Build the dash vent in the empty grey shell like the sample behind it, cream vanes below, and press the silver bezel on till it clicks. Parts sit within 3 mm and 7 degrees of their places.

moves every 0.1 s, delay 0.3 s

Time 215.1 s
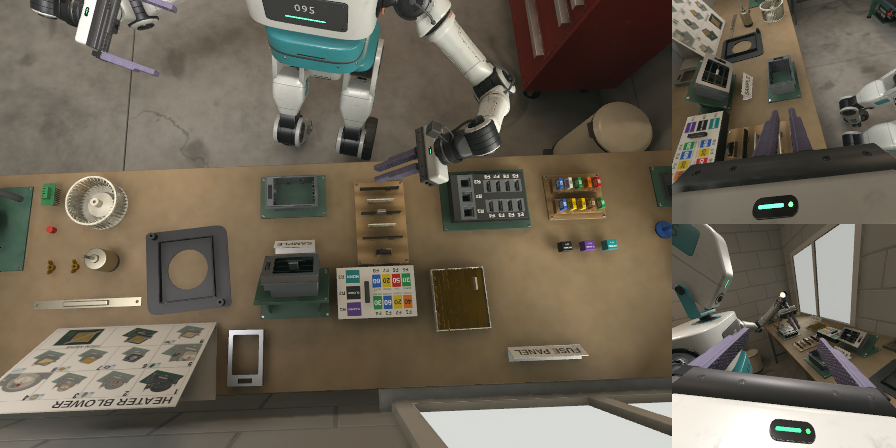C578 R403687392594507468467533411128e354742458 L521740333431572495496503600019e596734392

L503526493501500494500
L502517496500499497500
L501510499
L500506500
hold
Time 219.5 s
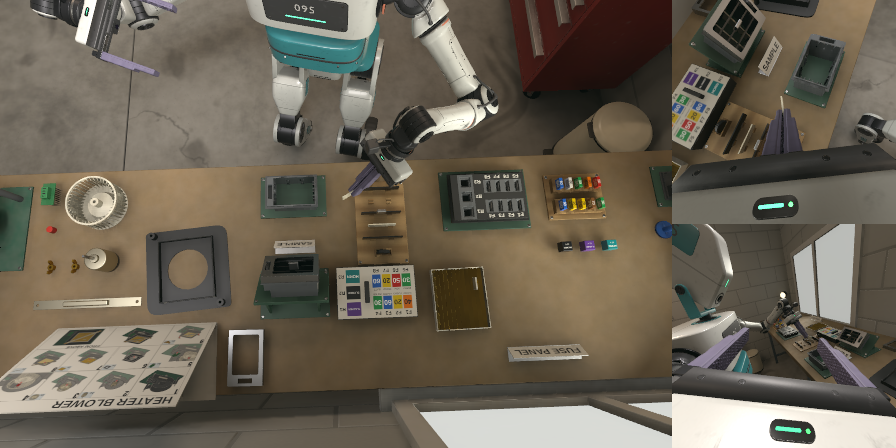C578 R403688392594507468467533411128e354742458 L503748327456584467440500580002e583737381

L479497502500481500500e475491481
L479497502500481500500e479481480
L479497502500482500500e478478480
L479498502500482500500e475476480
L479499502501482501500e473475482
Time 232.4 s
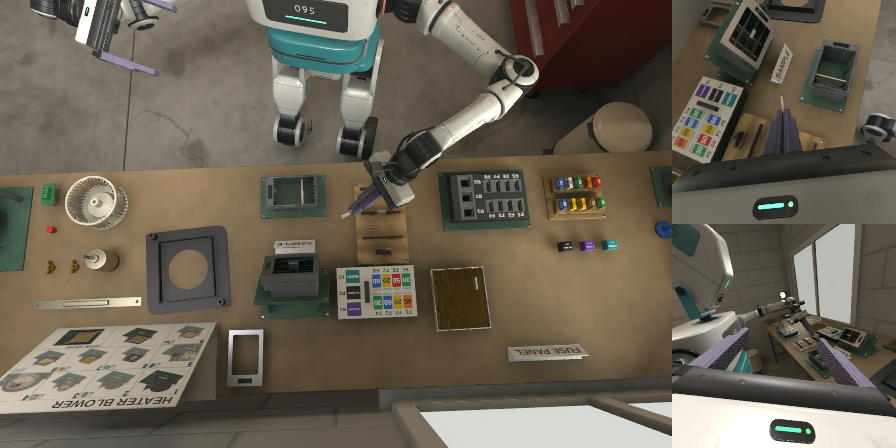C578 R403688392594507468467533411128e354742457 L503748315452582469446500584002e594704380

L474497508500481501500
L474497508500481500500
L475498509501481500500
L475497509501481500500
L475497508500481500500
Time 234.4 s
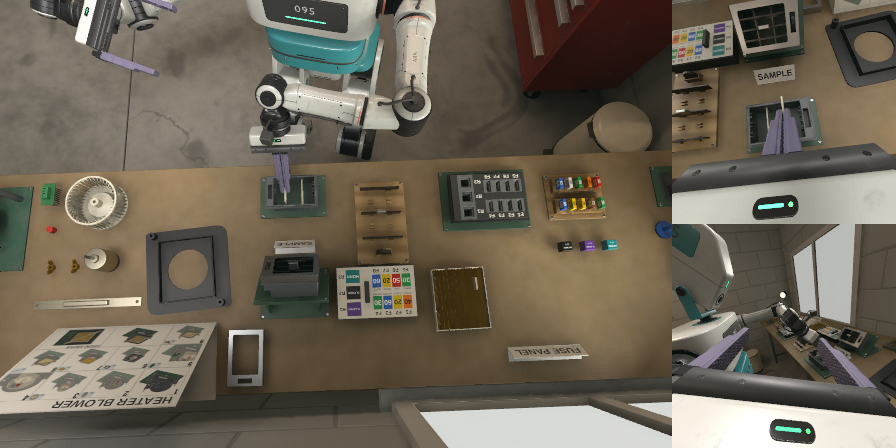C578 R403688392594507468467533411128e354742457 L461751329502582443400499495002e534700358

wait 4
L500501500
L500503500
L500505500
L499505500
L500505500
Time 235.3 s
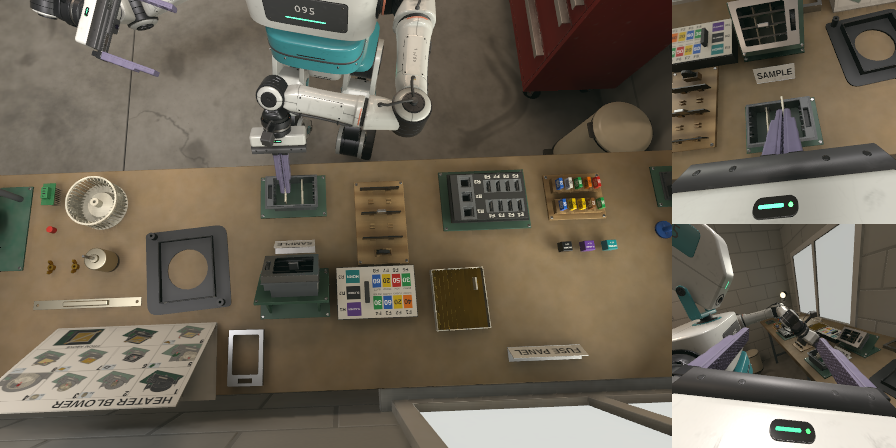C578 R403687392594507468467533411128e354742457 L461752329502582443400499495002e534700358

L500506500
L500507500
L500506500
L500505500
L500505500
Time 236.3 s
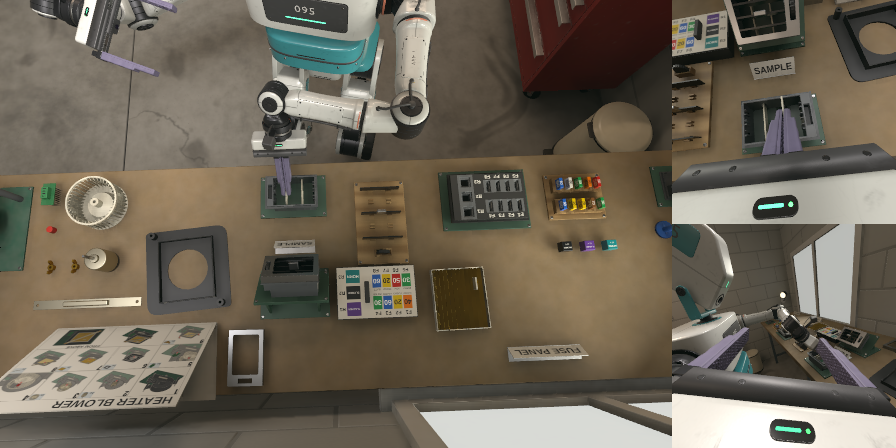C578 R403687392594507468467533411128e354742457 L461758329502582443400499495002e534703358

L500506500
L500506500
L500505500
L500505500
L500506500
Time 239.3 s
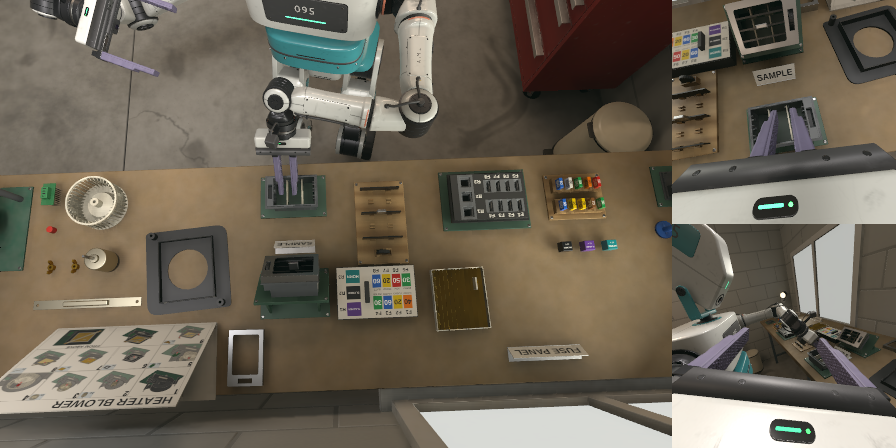C578 R403687392594507468467533411128e354742457 L465751327497582443400499504023e543700358

L525498483500518500500
L525499483500518501500
L525500484500518501500
L525501484500518500500
L525501484500518500500
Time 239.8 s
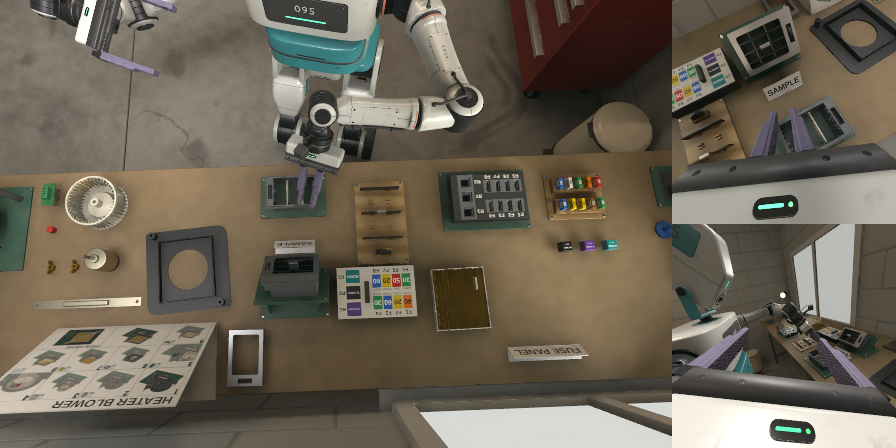C578 R402687392594507468467533411128e354742457 L478749318478582447407499537023e569702364

L526501484499519500500
L526501484499519500500
L526502484500519500500
L525501484500518500500
L526501485499518500500
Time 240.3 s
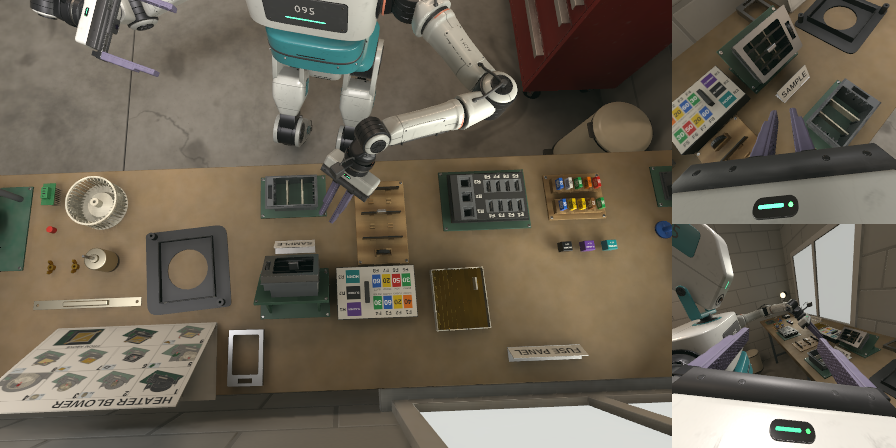C578 R403687392594507468467533411128e354742457 L492749309461581457425499566023e586704373

L526502485499519500500
L526502485499519500500
L526504485499519499500
L527506485499519499500
L527507485499518500500
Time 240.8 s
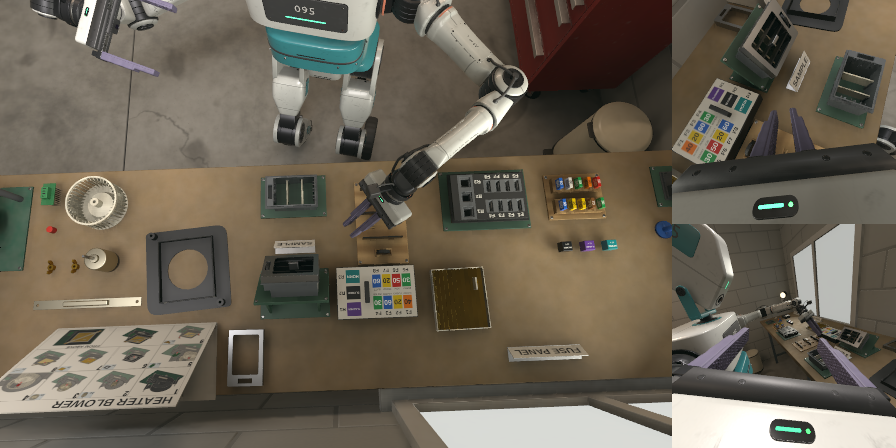C578 R403687392594507468467533411128e354742457 L506750301448581473452498588023e589707376

L526509486499518500500
L523510488499516500500
L519513490500512499500
L513516493500508499500
L506518496499504499500
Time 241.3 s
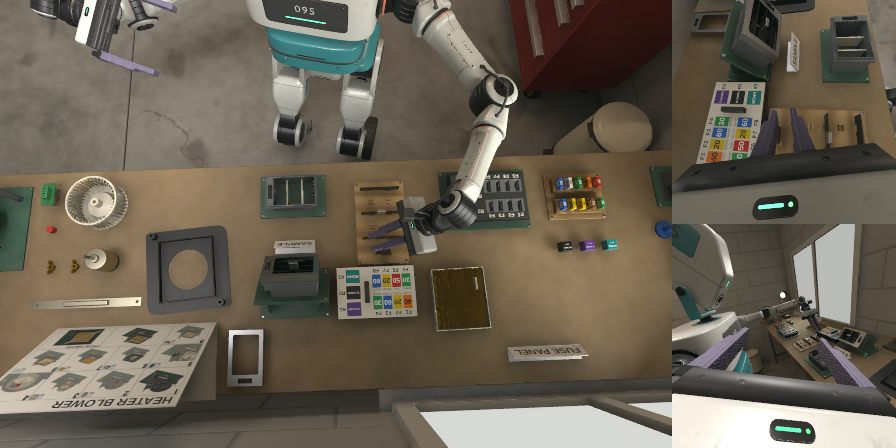C578 R403687392594507468467533412128e354742457 L521753293441580492485499599023e581709370

L503517498
L502514499
L501510500500500500500
L500506500
hold
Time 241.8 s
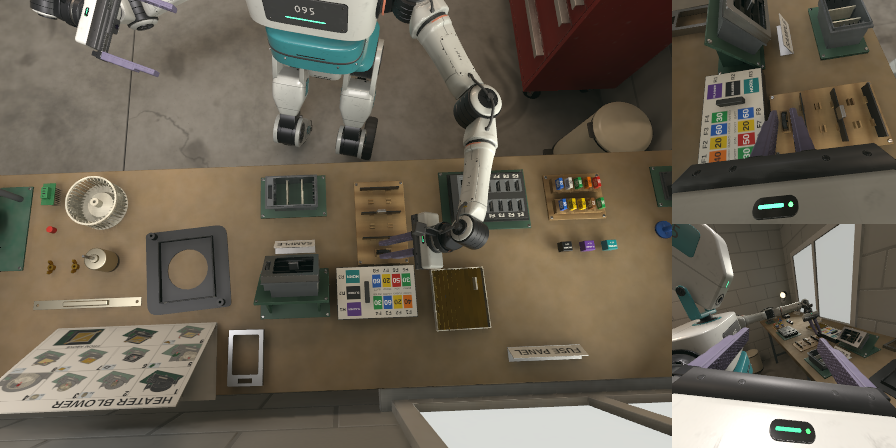C578 R403687392594507468467533411128e354742457 L526762291441581497495500600023e576711367

hold
hold
L500500500500500500477
hold
hold
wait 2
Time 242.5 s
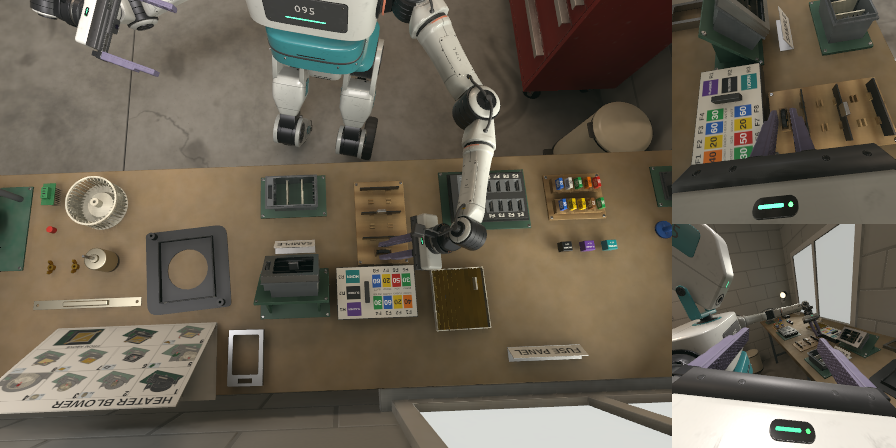C578 R403687392594507468467533411128e354742457 L526764291441581498495500600023e575712367

hold
L500499500
L500496500
L500491500
L500486500
L500482500
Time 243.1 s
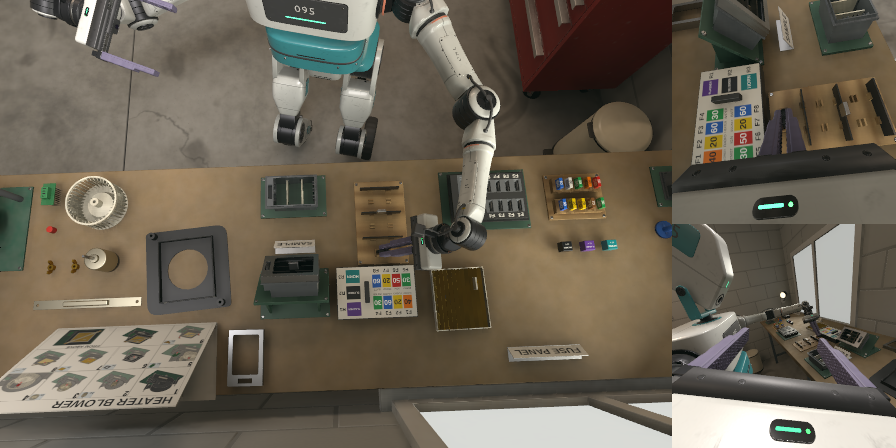C578 R403687392594507468467533411128e354742457 L526764291441581498495500600008e575712367

L499479500500499500500
L495478502500496500500
L488480506500493500500e516490508
L481483509500490500500e519494511
L474487512500486500500e521498514
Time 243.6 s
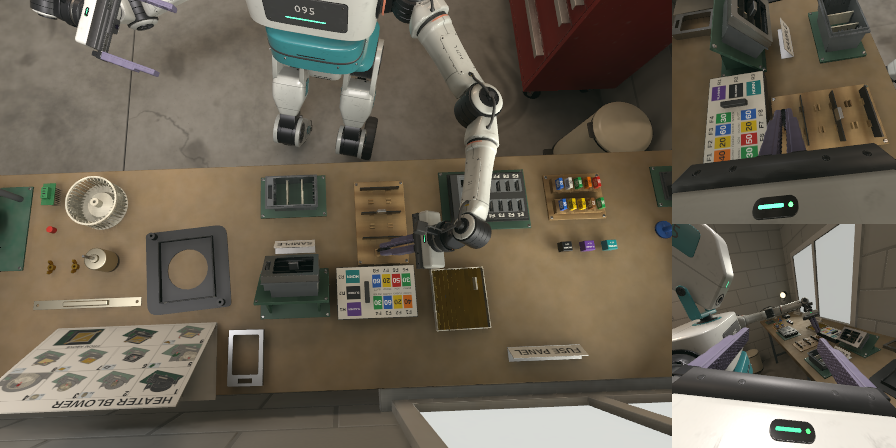C578 R403688392594507468467533411128e354742457 L525755291441581497494500600008e577708367

L470490513500483501500
L469491515501482501500
L468493515501481501500
L467494515500481501500
L468495516500482501500
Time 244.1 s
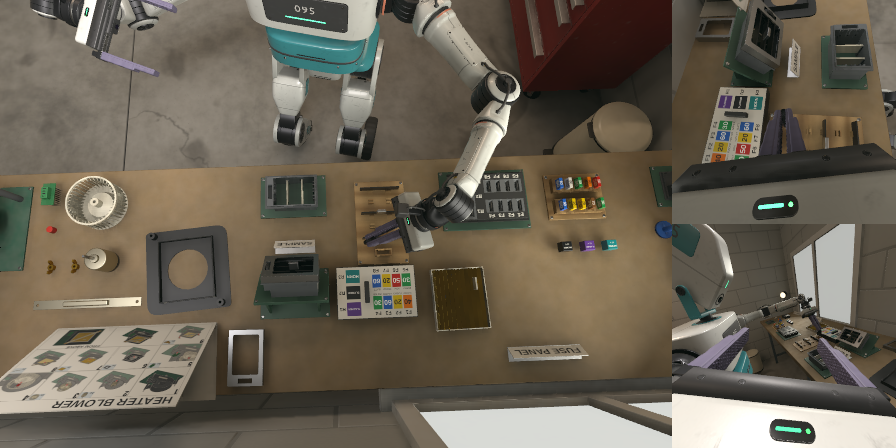C578 R403688392594507468467533411128e354742458 L512747296444581482469500595008e587705374

L469496516500482501500
L469497516501481501500
L469498516501481500500
L469497515500481500500
L469497515500481500500e472487484
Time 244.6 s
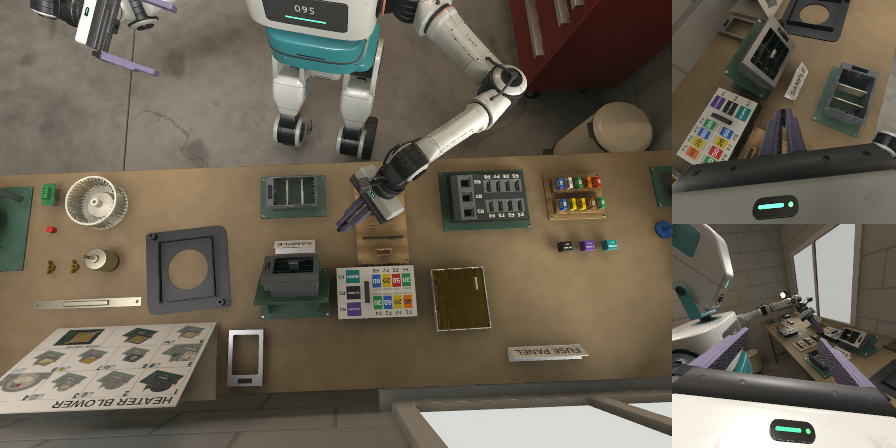C578 R403687392594507468467533411128e354742457 L495744305453580463439500579008e586702373

L470497516500481500500
L470497516501481500500
L470497516501481501500
L470498516500481501500
L470499517500481500500
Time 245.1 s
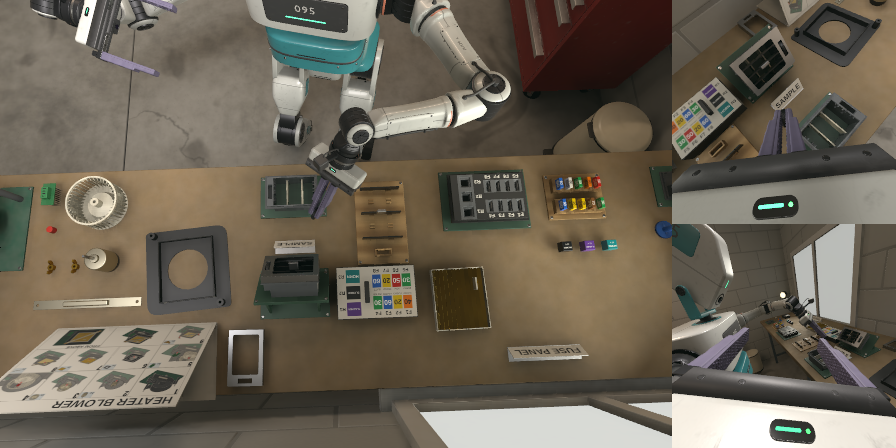C578 R403688392594507468467533411128e354742458 L478743313469580449415500553008e569696364

L470501517500481500500
L471502517500482500500
L472504517500482500500
L475505515500484501500
L479506512499487501500
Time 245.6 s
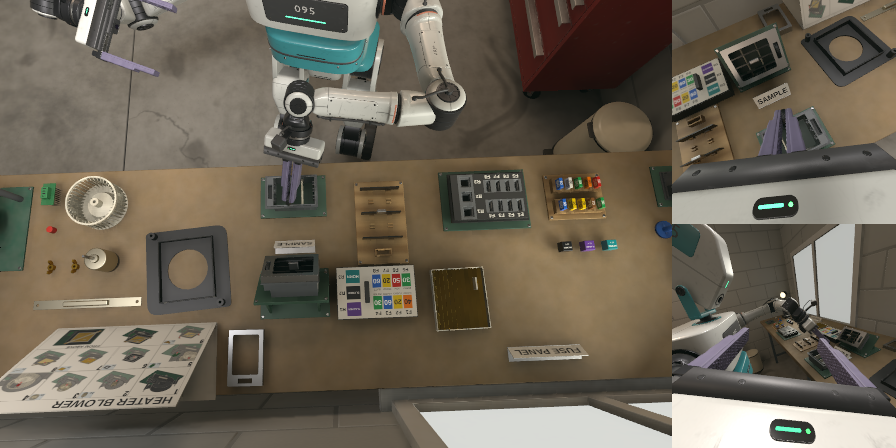C578 R403688392594507468467533411128e354742457 L462742322488581442402500520008e542693358

L486507508500491500500
L493509505500496500500
L498510502
L500509500
L500506500
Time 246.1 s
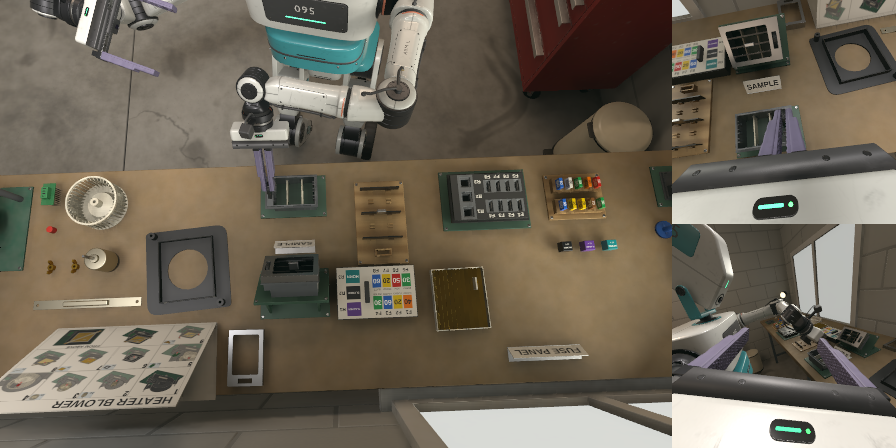C578 R402688392594507468467533411128e354742458 L450745328502580440400500495008e523694360

L500504500
L500503500501499500500
hold
L500500500500500500500
hold
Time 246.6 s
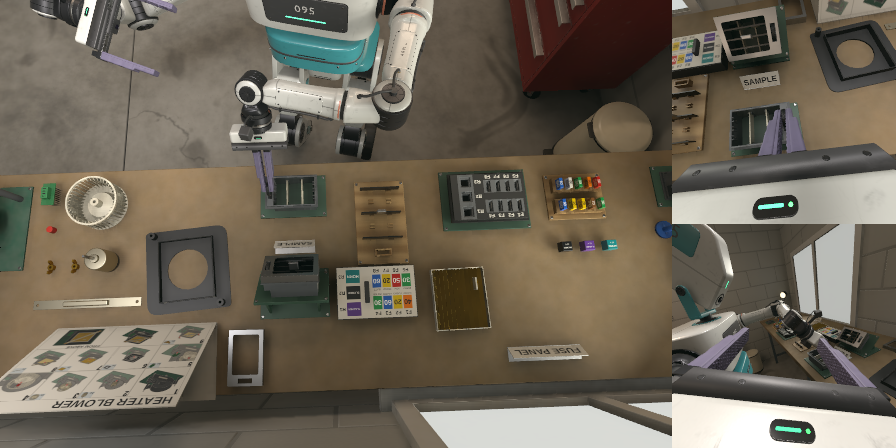C578 R403687392594507468467533411128e354742458 L450749329502580440400499496008e523695360

hold
hold
L499501501
L499502501
L500504500
L500505500
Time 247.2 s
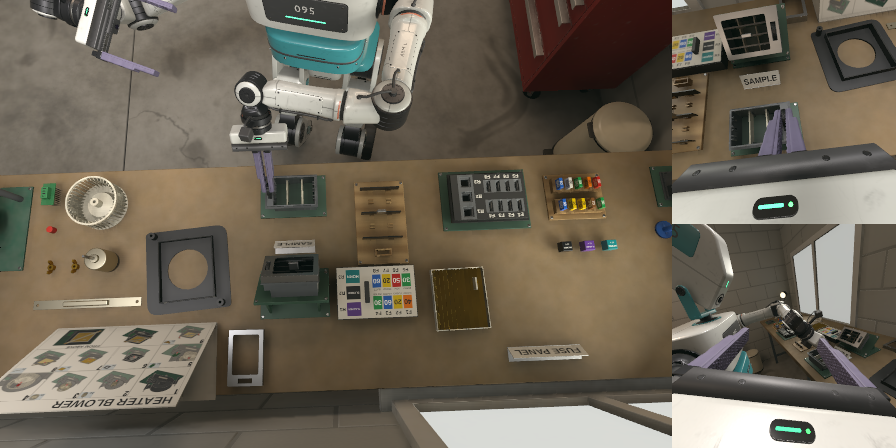C578 R403687392594507468467533411128e354742457 L450749329502580441400499495008e523695360

L500506500
L500506500
L500505500
L500505500
L500505500
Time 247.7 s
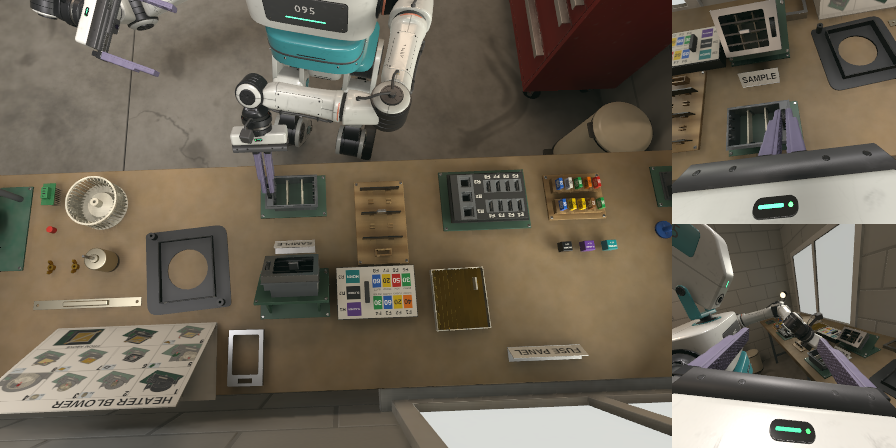C578 R403687392594507468467533411128e354742457 L450752329502580441400499495008e523697360

L500505500
L500506500
L500505500
hold
hold
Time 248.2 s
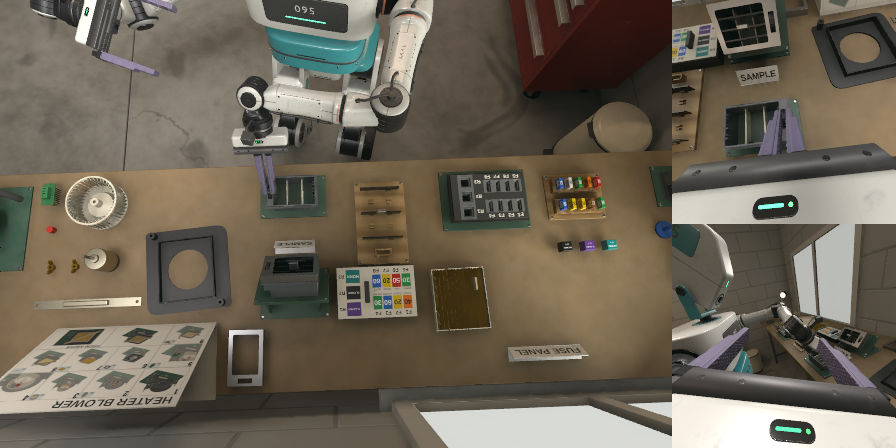C578 R403687392594507468467533411128e354742457 L450755329502580441400499495008e523698359

L500502500500500500510
hold
hold
hold
L500499500
L500497500
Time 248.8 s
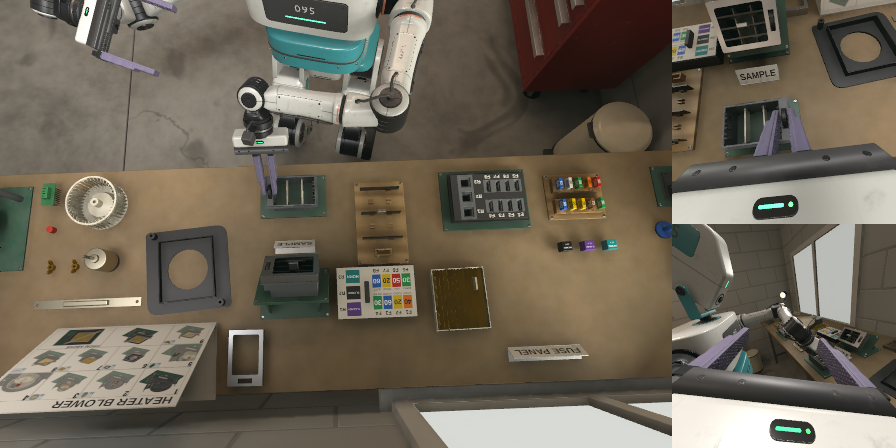C578 R403688392594507468467533411128e354742458 L450755329502580440400499495018e523699359

L500492500
L500487500500501500500
L503484500500502500500
L508483500500504500500
L513486499501508499500
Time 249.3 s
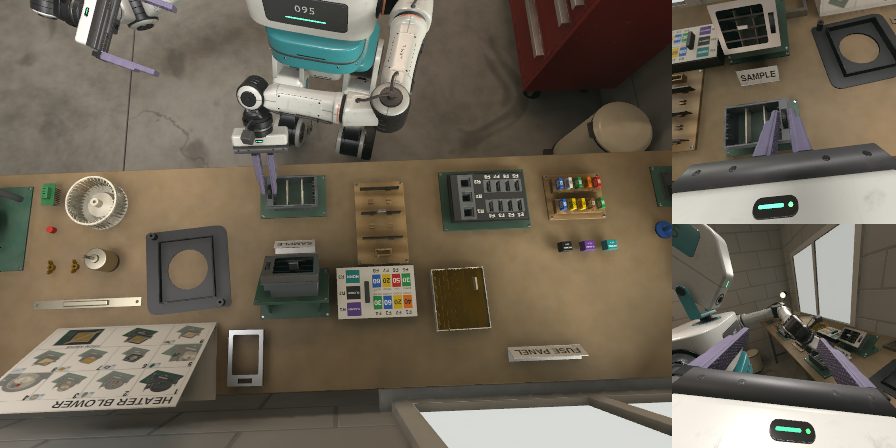C578 R403687392594507468467533411128e354742457 L450752329502580440400499496018e523697359

L519491500501513499500
L524494501501516500500
L527495501500517500500e549496500
L528497501500517499500
L528500502501517499500
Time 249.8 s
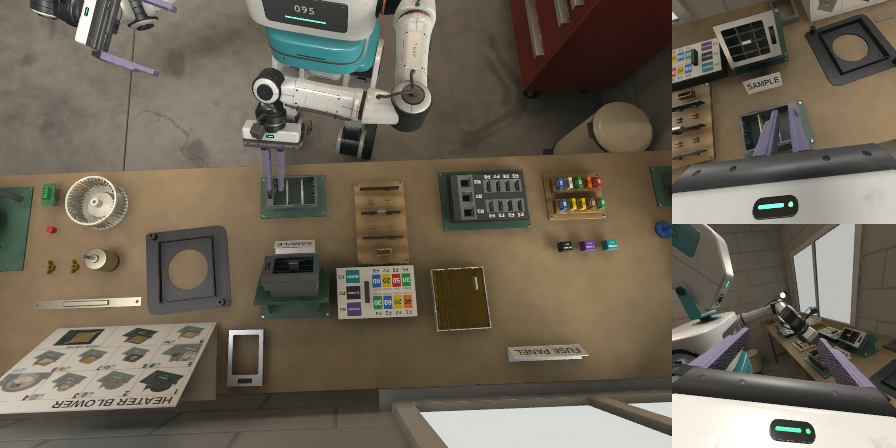C578 R402688392594507468467533411128e354742457 L458746329491581442401500514018e539694358

L528502502502518499500
L529502501501518499500
L528503502501518499500
L528504502501518499500
L529503502501518499500
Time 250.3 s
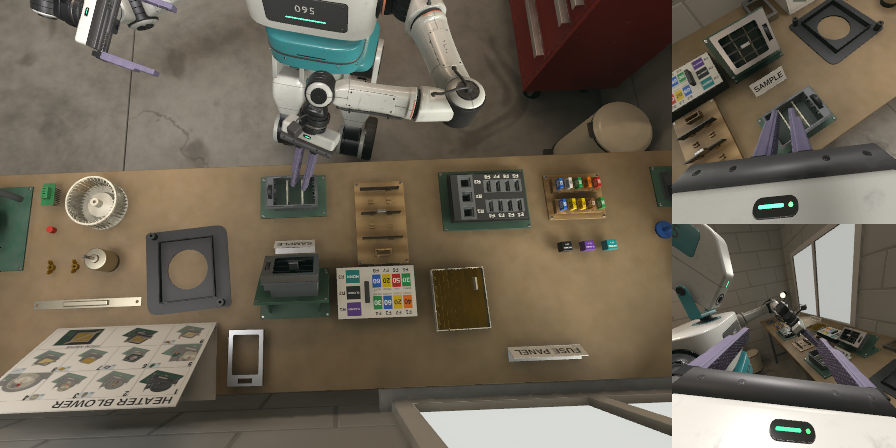C578 R403687392594507468467533411128e354742457 L474745330474581448411501546018e567696363

L529503502501518499500
L528503503501518499500
L529504503500518499500
L529503502500518499500
L529503502501518499500
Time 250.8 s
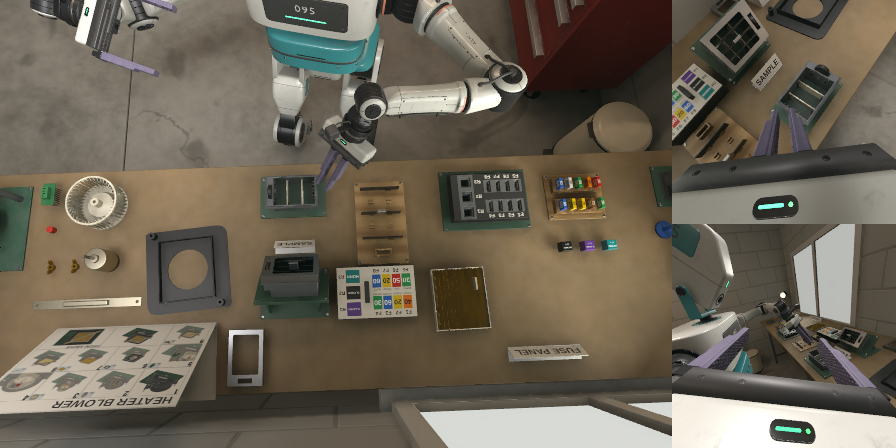C578 R403687392594507468467533411128e354742458 L489747332459583461432501573018e589700376

L530504503501518499500
L530505503501518499500
L530506503501518499500
L530508503500518499500
L529510503500518499500
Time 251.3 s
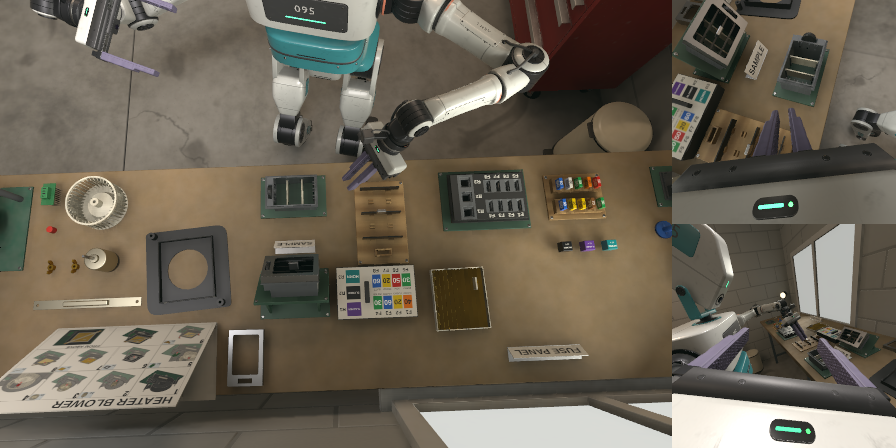C578 R403687392594507468467533411128e354742457 L506749333449583478460500592018e602703389

L527511503500517499500
L523514503500514499500
L517517502500510499500
L511519501501506499500
L505520501
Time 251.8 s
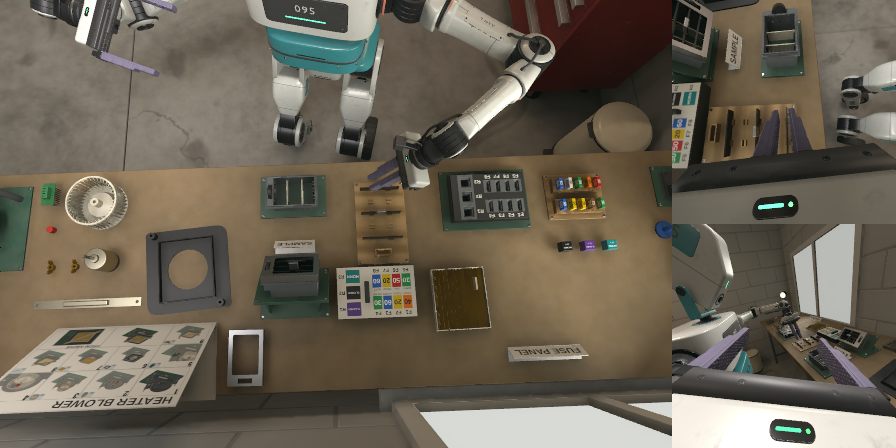C578 R403687392594507468467533411128e354742458 L521755335446584494490500599018e606705396

L501519500
L500516500
L500511500e500497499
L500507500e500497500
L500502499499500500500
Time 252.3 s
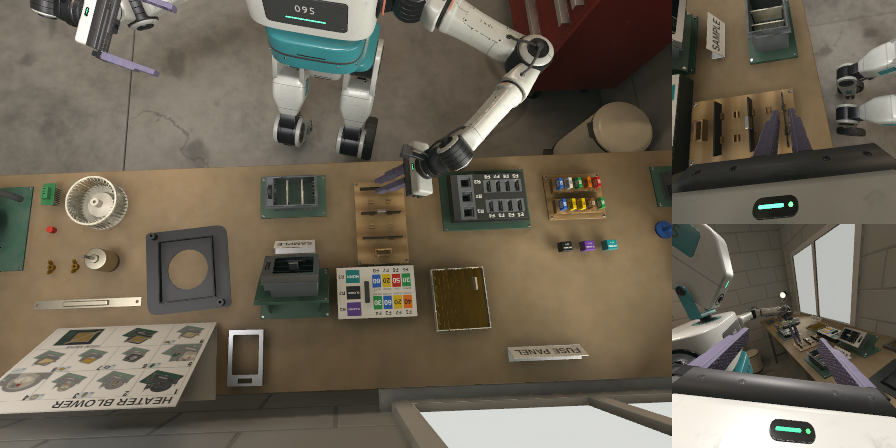C578 R403687392594507468467533411128e354742458 L524764336446584498495499600018e606707396

L500501500
hold
hold
L500500500500500500482
hold
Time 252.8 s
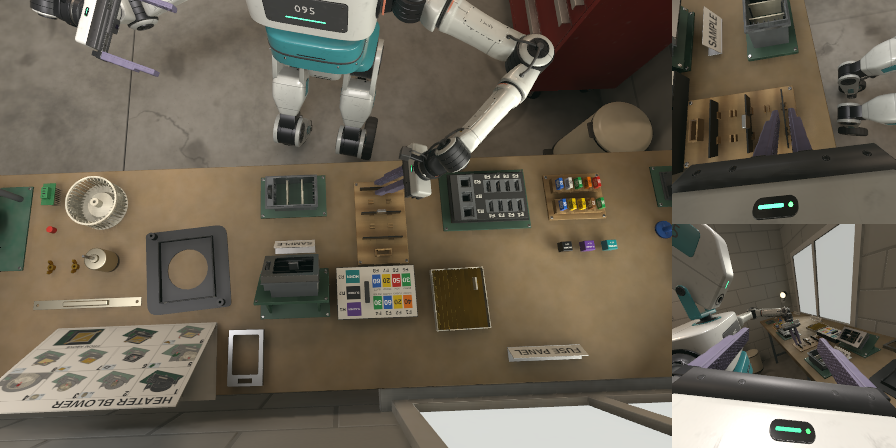C578 R403687392594507468467533411128e354742457 L523766336446584497495500600018e606706396

hold
hold
hold
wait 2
L500498500
L500495500
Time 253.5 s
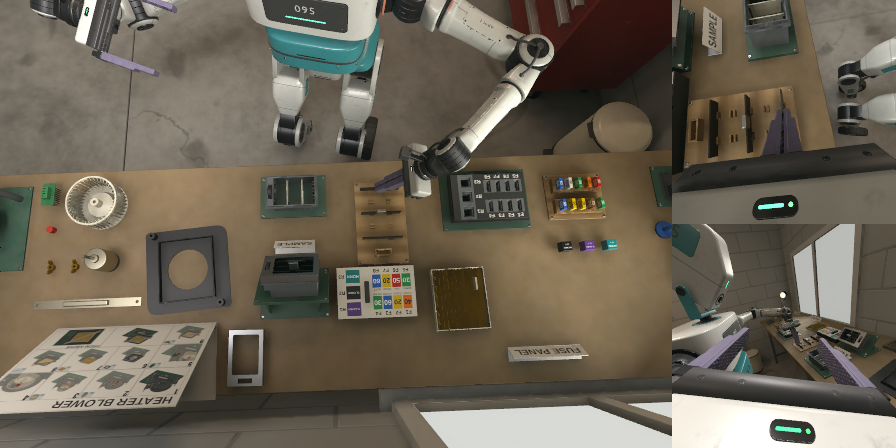C578 R403687392594507468467533411128e354742457 L523766336446584497495500600002e606706396

L500489500
L500483500
L498479500
L495477500
L487477500
L477477500
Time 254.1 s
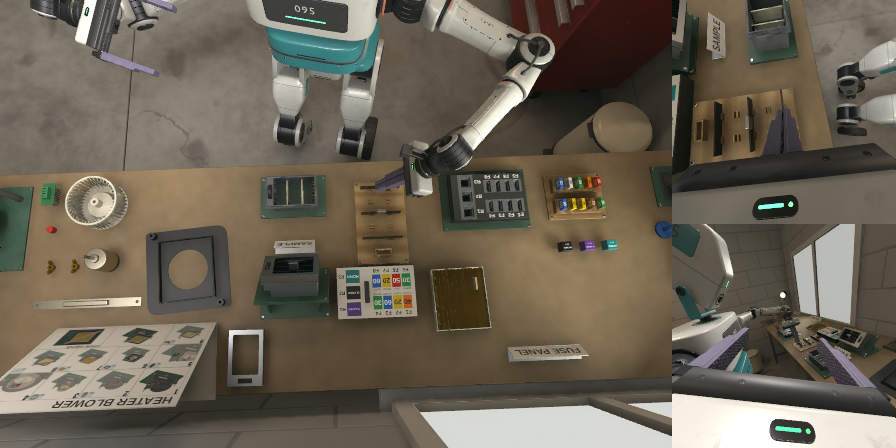C578 R403687392594507468467533411128e354742457 L523761336446584497495500600002e606705396

L465480500
L456483501
L451486500
L449489500500500501500e472492471
L448491500
